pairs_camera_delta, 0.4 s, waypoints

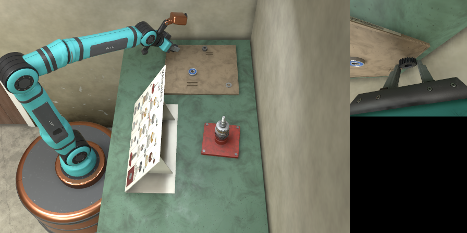R -8 -334 1832, 55 8 83, -60 -65 46, 44. Base. Camera 1399, -4 -56 -83

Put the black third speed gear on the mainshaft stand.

position x=+55 y=+38 z=-125 rotation rx=+0.5 ry=+8.3 rz=+11.6 grip=-10 | base forward=+0 left=+0 turn_left=+0.0
